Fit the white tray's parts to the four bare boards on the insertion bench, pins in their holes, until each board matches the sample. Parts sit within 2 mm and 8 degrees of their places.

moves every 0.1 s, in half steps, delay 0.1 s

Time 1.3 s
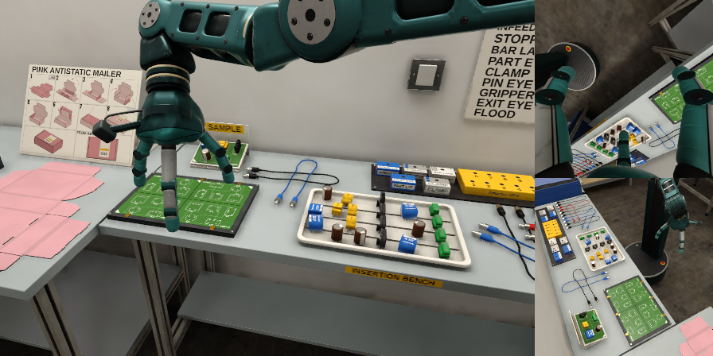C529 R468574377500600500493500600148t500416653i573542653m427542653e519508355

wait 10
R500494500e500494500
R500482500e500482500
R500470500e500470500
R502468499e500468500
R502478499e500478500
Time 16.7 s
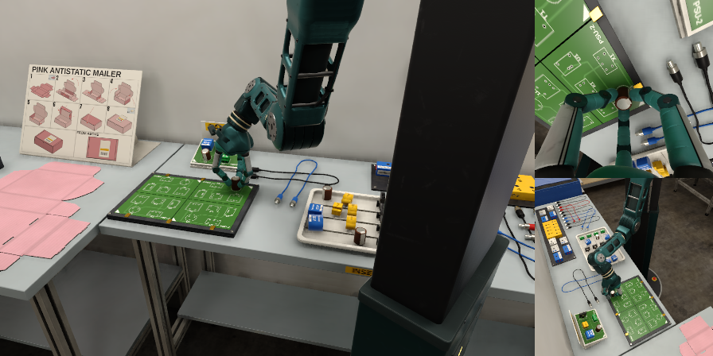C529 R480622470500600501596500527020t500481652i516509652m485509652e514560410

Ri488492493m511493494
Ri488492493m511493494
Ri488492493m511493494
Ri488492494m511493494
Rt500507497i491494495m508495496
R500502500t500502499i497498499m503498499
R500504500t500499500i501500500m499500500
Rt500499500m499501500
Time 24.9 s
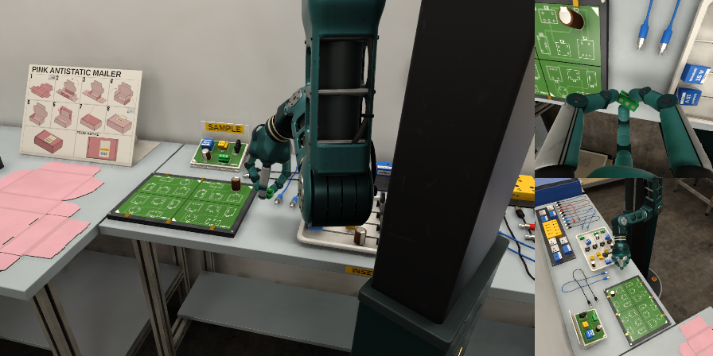C529 R496610437486599507580515442018t500483651i515509652m485509652e525563358

R356500509502466506500i489495495m511495495
R356500509502470506500t500504498i489495494m511495494
R357500508504476505500i489495494m511495494
R360502508504480505500i489495494m511495494
R366514509502484506500t500505498i489495495m511496495
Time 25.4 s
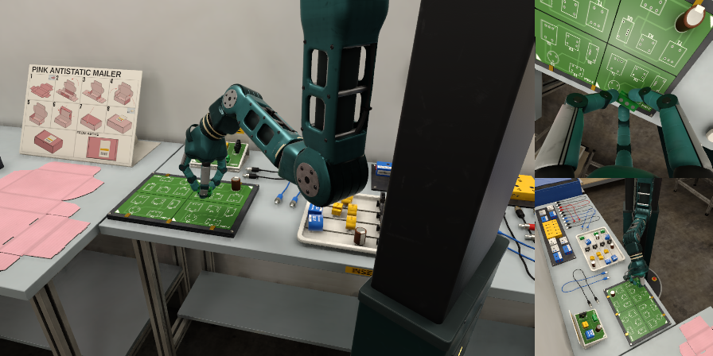C529 R460610439484599505593517468018t500483651i515509652m485509652e524566377

R377530510502488506500i489495495m511496495
R404548508501492504500i489495495m511496495
R436556505501494504500i489495495m511496495
R467546504i489495495m511496495
R487528503i489495495m511496495
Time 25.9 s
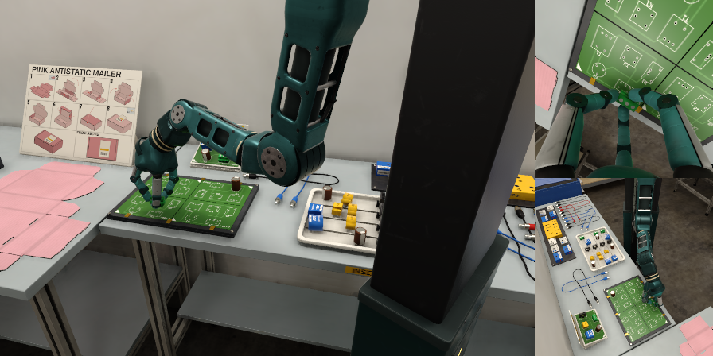C529 R433619440481598504596519478018t500483651i515509652m485509652e511564390

Ri489495495m511496495
Ri489495495m511496495
R501500502i489495495m511496495
Ri489495495m511496495
Ri489495495m511496495
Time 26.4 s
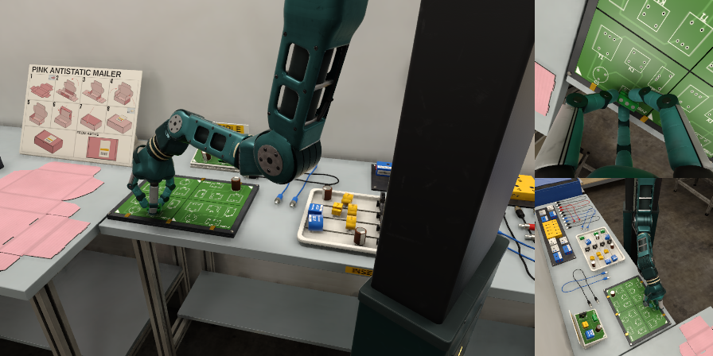C529 R431623440480598505595521478018t500483651i515509652m485509652e510564391

Ri489495495m511496495
R500502500502502499500i489495495m511496495
R497504500503502497500i489495494m511496495
R497506500503502497500i489495494m511496495
R498508501i489495494m511496495
R500508500i489495495m511496495
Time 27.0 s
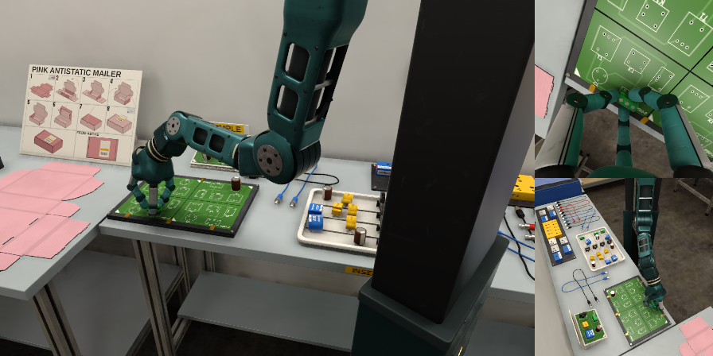C529 R431623440481598506595520477018t500483651i515508652m485509652e509564391

Ri489495495m511496495
Ri489495495m511496495
Ri489495495m511496495
Ri489495495m511496495
Ri489495495m511496495
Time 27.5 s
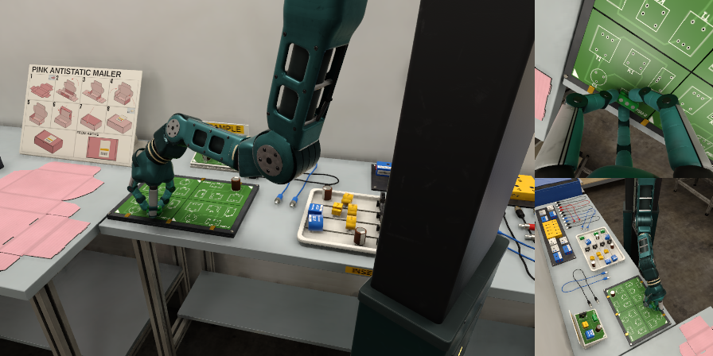C529 R431624440481598507595520477018t500483651i515509652m485509652e509564391

Ri489495495m511496495
Rt500502499i494497497m506498497
R500502500t500499500i499500500m501500500
Ri501500500m499500500
R500502500t500498500i501501500m499501500
R500496500t500498500i502501500m498501500
R502486499t500498500m498501500
R507466499t500495500i505503500m495503500
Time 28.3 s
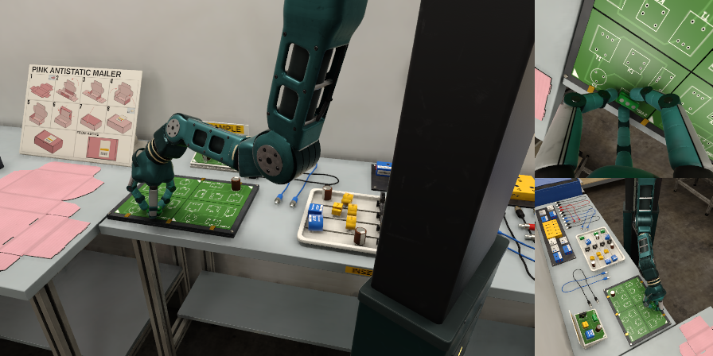C529 R431624440481598507595520477023t500480651i517510652m483510652e509564391

R516444497499500498500t500489501i510506500m490506500
R537438495497498497500
R567454493499494496500t500493501
R597476491498492494500
R619490488498494494500
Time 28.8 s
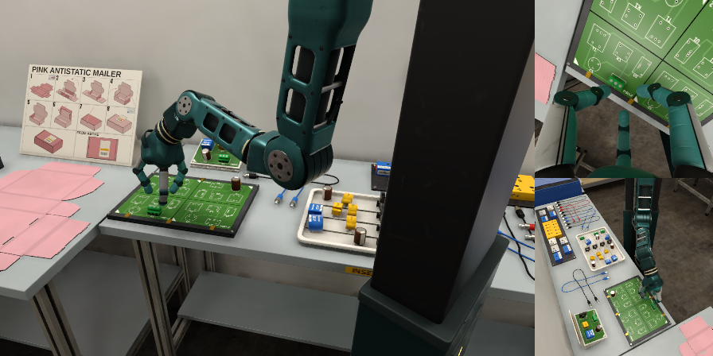C529 R444612439483598505596517480046t500469652i527516652m473516652e517565385

R632498485498496491500t500499500
R635502483498498491500
R635502483497502490500
R635502486497506490500
R635502486497512490500
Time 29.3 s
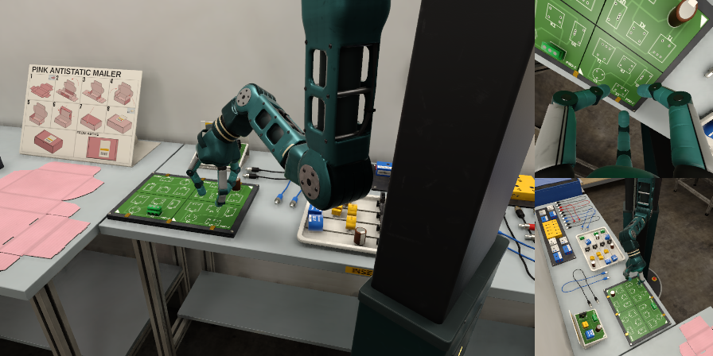C529 R475611435489599503597512481047t500468652i527516652m473516652e526565373

R635502486498516491500
R636502484497524490500
R635502486497530490500
R632502485497536490500
R625504486495538491500
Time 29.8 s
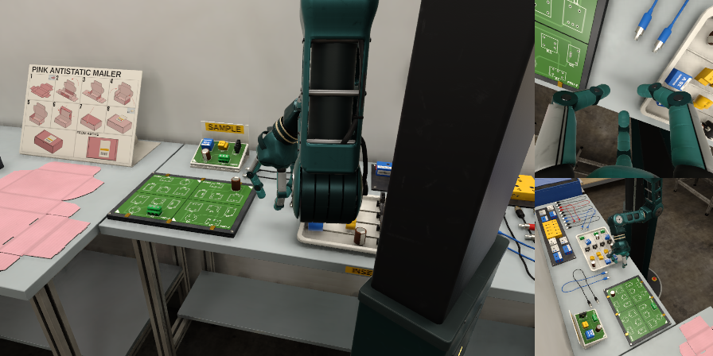C529 R509611432495600502592505462047t500468652i527516652m473516652e521563359

R603512489495534491500
R573526493496526493500
R544534497499516496500
R521530498
R507518499499502498500
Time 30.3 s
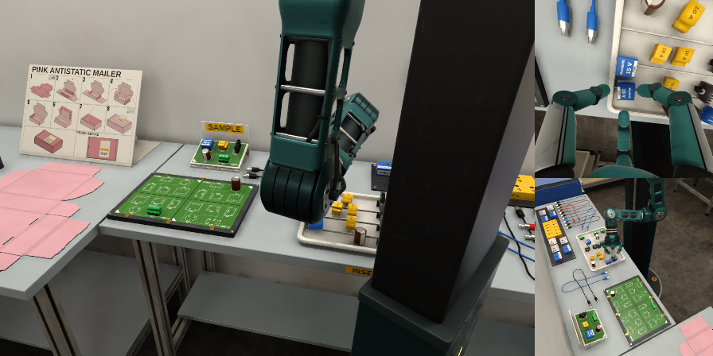C529 R529616429499600501581501442047t500468652i527516652m473516652e512563361

R500508500
hold
hold
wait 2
R500504500
R500512500
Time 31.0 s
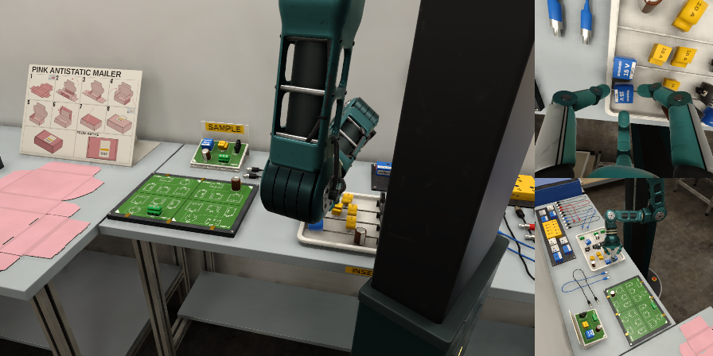C529 R529618429500600500581500441047t500468652i527516652m473516652e512563361

R500522500
R500530500t500502500i498499500m501499500
R500526500t500505500i496498500m503498500
R500516500
R500506500t500505500i496498500m503498500
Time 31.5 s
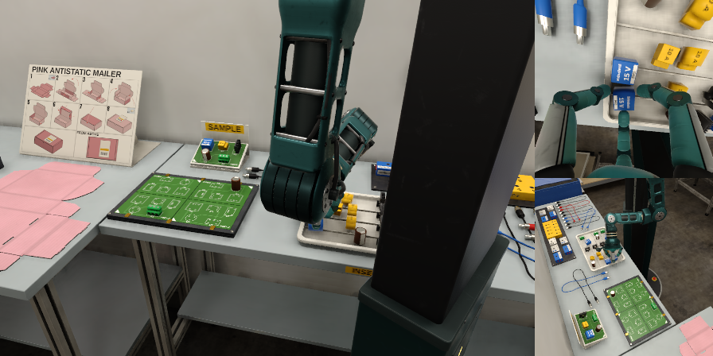C529 R529623429500600500581500441044t500470652i526515652m474515652e512563361

Rt500505500i496498500m503498500
Rt500502500i496498500m500500501
Rt500503499i495497498m504498499
Rt500507497i490494496m510494496
Ri491495496
Rm509495496
Ri491495496
hold
Rt500507497
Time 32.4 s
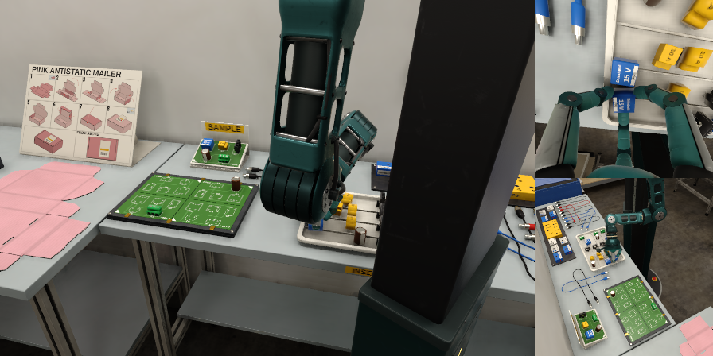C529 R529624429500600500581500441036t500474652i522513652m477513652e512563361

Ri490495496
R500490500t500508497m509495496
R500478500
R496454501502496499500i490494495m510494496
R488434505500490500500i489494495
R467432510500474500500t500509496i488493494m511493495
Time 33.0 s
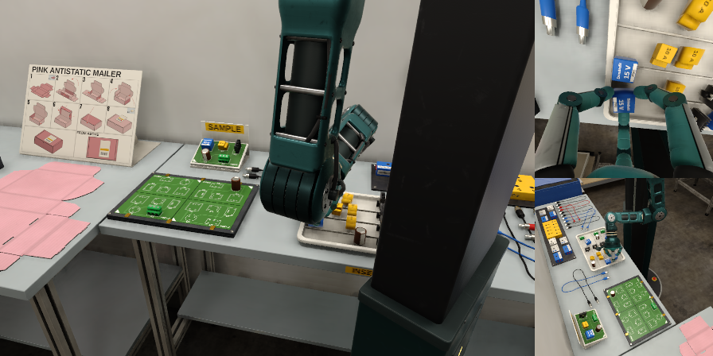C529 R529618429500600501582500443035t500474652i522513652m477513652e513563361

R442444515500456500500t500510496m512493495
R412468523500436500500
R391486529498424501500
R375498532498418501500
R371500533500420503500
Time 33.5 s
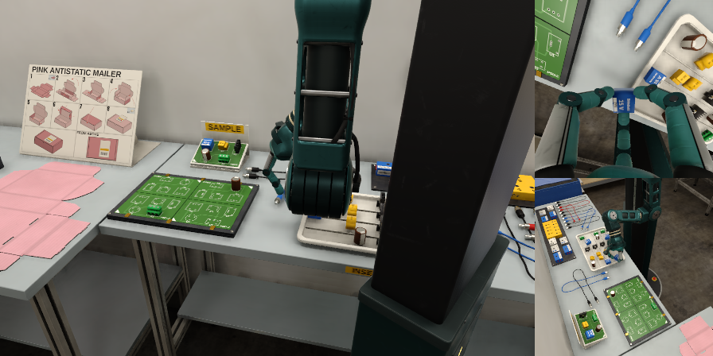C529 R509608434501600500599499489035t500474652i522513652m477513652e522565370

R368500533500426503500
R368500533500432503500
R368502533500438503500
R371506533500442503500
R380518531500450503500
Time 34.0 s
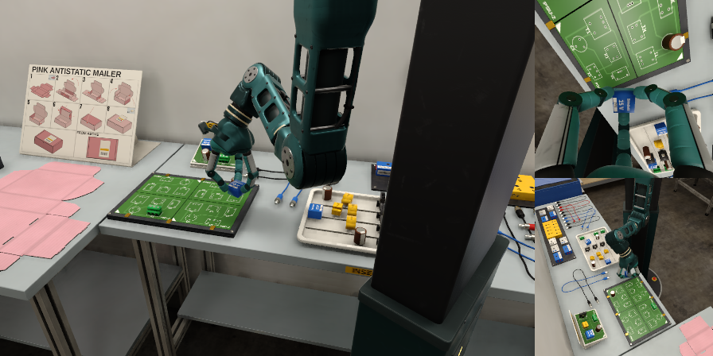C529 R479608442501600501590499544035t500474652i522513652m477513652e519565389

R391534529500458503500
R419548522500470503500
R446554514500480503500
R474544506500490503500
R491524502m509494496
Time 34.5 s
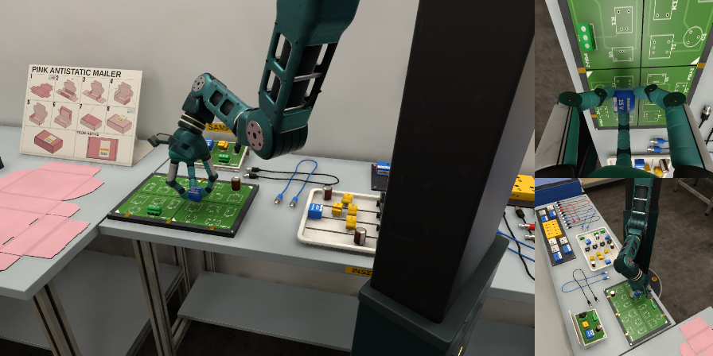C529 R454619448500600500570500571033t500474652i522513652m479512651e504559406

R500510500
R503504500501500502500
Ri488492494m508495496
hold
Ri488491494
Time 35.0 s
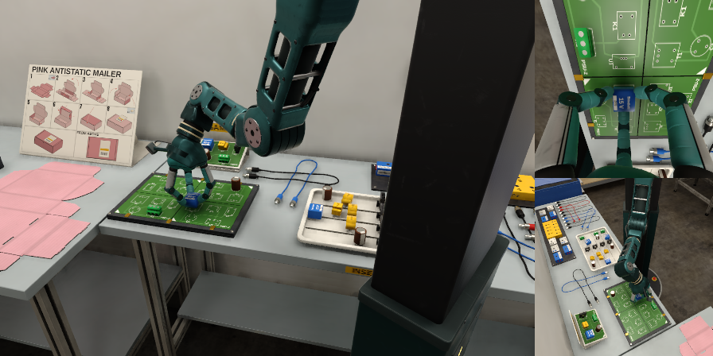C529 R454621448499600500570500572033t500474652i522513652m480512651e504559406

R502502499i488491494
R504502499500500503500i488491495m507495497
R504504499i488491495m507495497
R503504500i488491494
R500506500i488491494m507495497
R500506500i488490494m507495497
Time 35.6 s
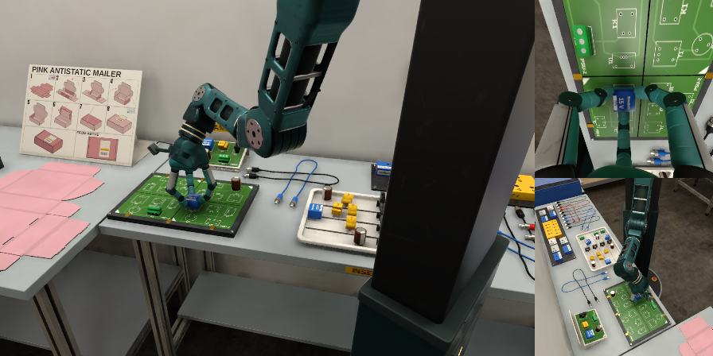C529 R455622448498600500570501572033t500474652i522513652m479512651e505560406

Ri489490494
Ri489490495m507495497
Ri489490495m507495497
Ri489490495m507495497
Ri489490494m507495497
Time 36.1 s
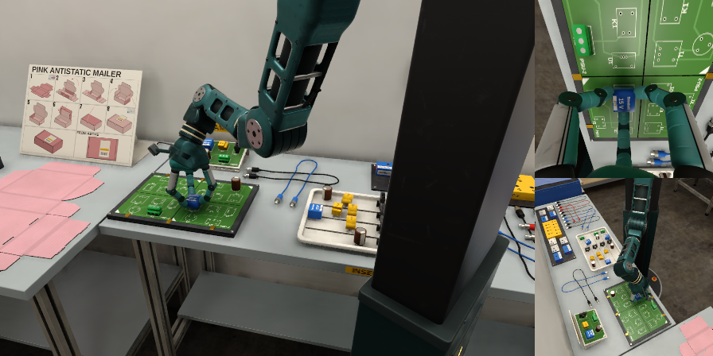C529 R455622448497600500570501572033t500474652i522513652m479512651e505560406

Ri489490494m507495497
Ri489489494m507495497
R498502501500500500500i489489495m507495497
R498502501500500503500i489489495m507495497
R497502503i489489495m507495497
Ri489489494m507495497
R498500501t500511496i489489494m507495497
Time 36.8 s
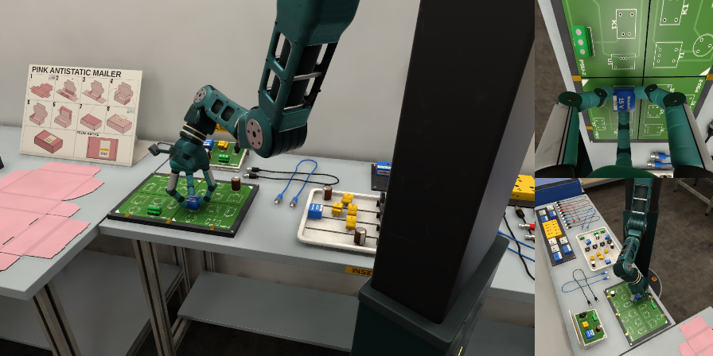C529 R454622448496600500570502572033t500474652i522513652m479512651e505560406

R502500499i489489494m506495497
Ri489488494m506495497
Ri489488494m506495497
Ri489488494
R500500500i489488494
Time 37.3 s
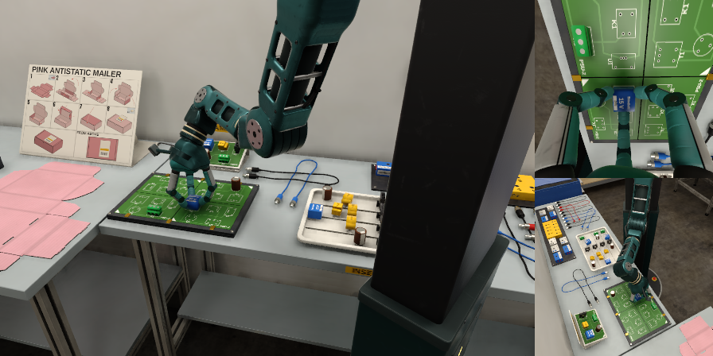C529 R455623448496600500570502572033t500474652i522513652m479512651e505560406

Ri489488494m506496498
Ri489488494m506496498
R500500500t500508497i491491495m504497498
R500502500t500503499i497497499m502499499
Rt500499500i501500500m500500499
Rt500499500i501501500m499501500
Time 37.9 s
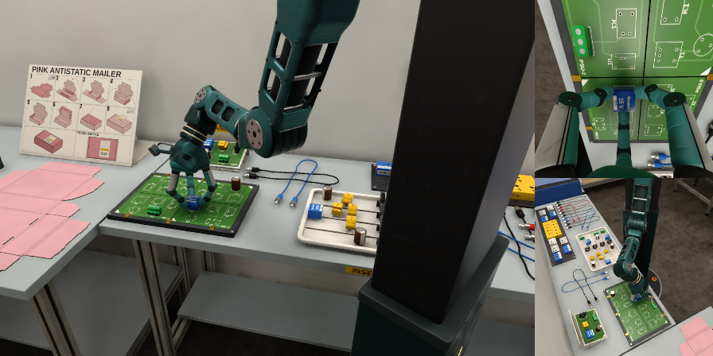C529 R455623448496600500570502572034t500474652i522513652m479512651e505560406

Rt500498500i502501500m498501500
Rt500498500i502501500m498501500
R500498500t500497500i503502500m497502500
R500490500i502501500
R502478499t500502500i498499500m500500501
R512458498500504500500t500502500
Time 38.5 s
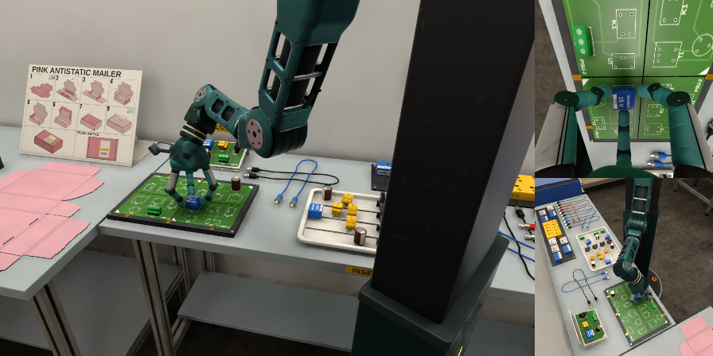C529 R455622448496600500570502572043t500469652i526515652m475514651e505560406

R526444494500508500500t500506499i493496498m506497499
R555454487500516500500t500503500i498499500m502499501
R584474481499522498500t500503499i496498499m503498499
R611490477499532498500t500500501i501501501m499501501
R624496473499540498500
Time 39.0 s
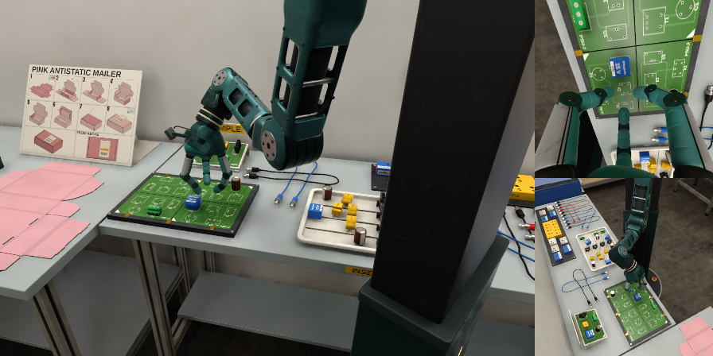C529 R471611445496600501580503560033t500475652i521512651m479512651e515564396

R630502471497546497500
R630502471499550496500
R630502471499556496500
R633502471499562496500
R633502471499568496500
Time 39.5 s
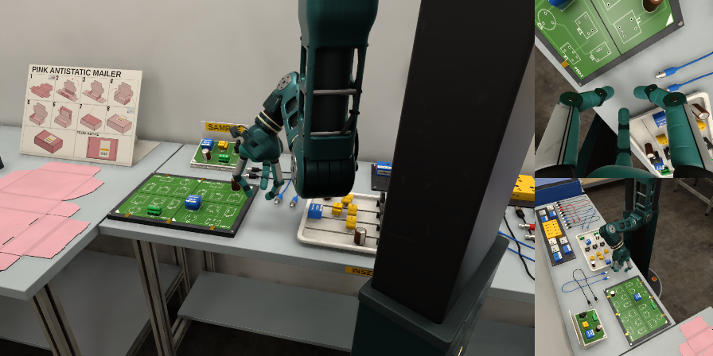C529 R501611438497600501597503523035t500474653i522513652m478513652e523566379

R631502472499574496500
R631502472499578496500
R630502474497580497500
R623502475497578497500
R611506477497570497500
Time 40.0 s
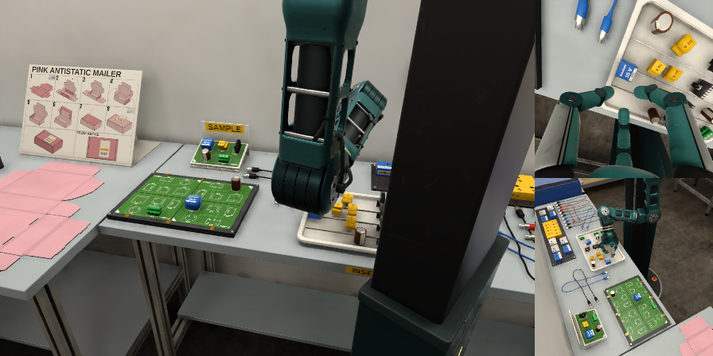C529 R534611431498600501591502458035t500474653i522513652m478513652e516565369

R585518483499552496500
R556530489499534496500
R529530494497516497500
R512524498
hold
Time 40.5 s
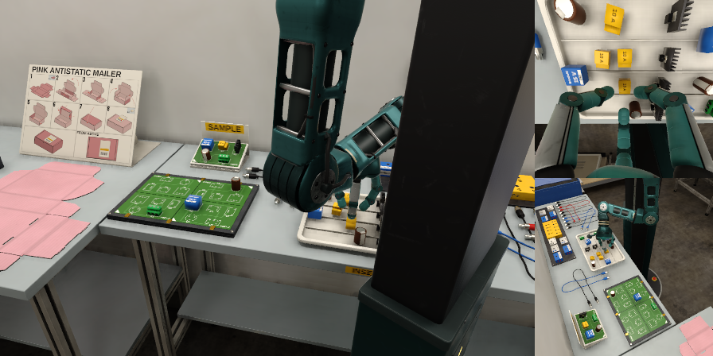C529 R550617428500600500571500430035t500474653i522513652m478513652e514565372

hold
R500500500
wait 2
R499506498500502500500
R499514498
R500528497
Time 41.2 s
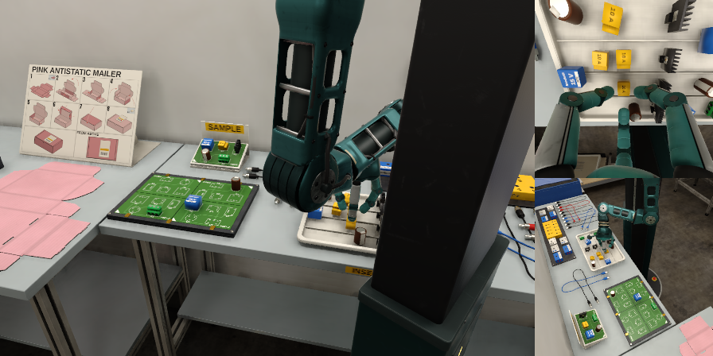C529 R550618428500600500571500430035t500474653i522513652m478513652e513565372

R500538497t500503500i498499500m502499500
R499534498t500505500i496498500m504498500
R499522498t500506500
R500510500t500505500i496498500m504498500
Ri496498500m504498500
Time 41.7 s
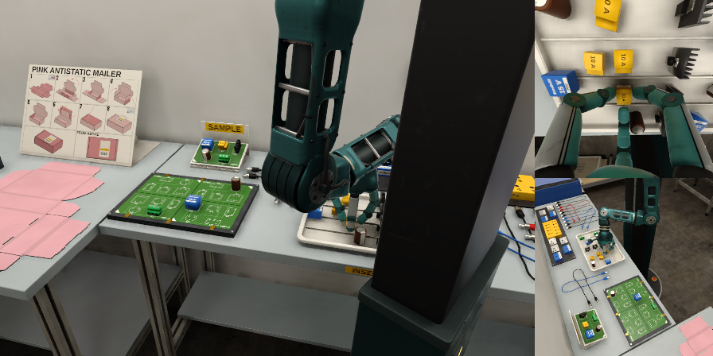C529 R550625428500600500571500430028t500479653i520511652m481511652e513565371

Rt500504498i495497498m505497498
Rt500509496i489494495m510494495
Rt500511494i486492492m512493493
Rt500510495i487493493m509495495
Rt500507497i491495496m504498498
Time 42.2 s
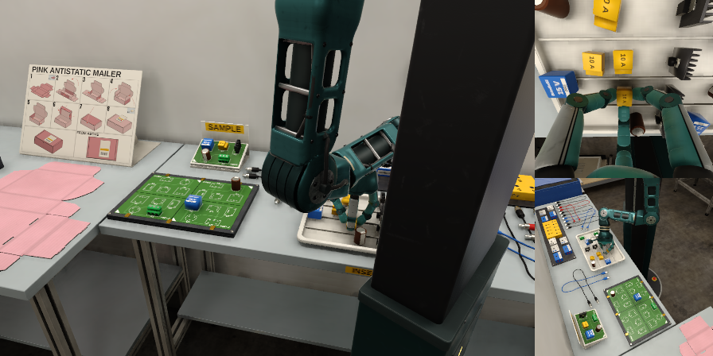C529 R550626428500600500571500430020t500482652i518510652m486508650e513565371

Rt500507497i491494496m505497498
Ri490494495m505497497
hold
R500498500
R500488500
R500474500
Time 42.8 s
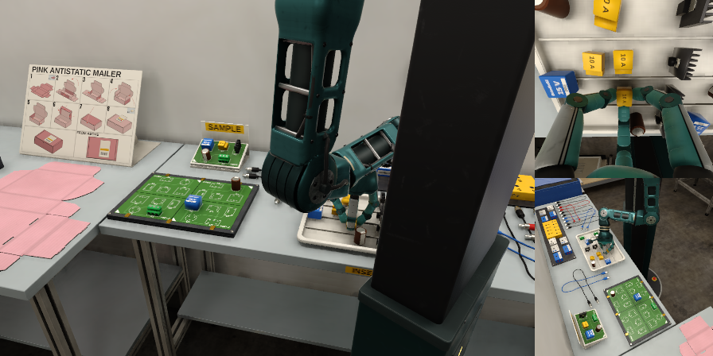C529 R550625428500600500571500430020t500481652i518510652m486508650e513565371

R496450501500498500500
R488430502500494500500
R467434507500482500500
R441454514500466500500t500509496i489493494m507496497
R407476521500446500500t500511495i487492493m508495496
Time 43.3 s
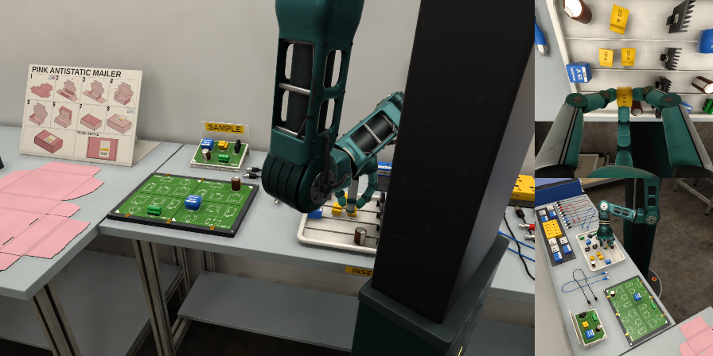C529 R547613428501600500575500434020t500481652i518510652m486508650e513565371

R383492529501430502500t500512494i485491491m510494495
R367500532501422502500
R363500533500422503500i486491492
R360500532500426503500i486491492m509495495
R361500534501430504500
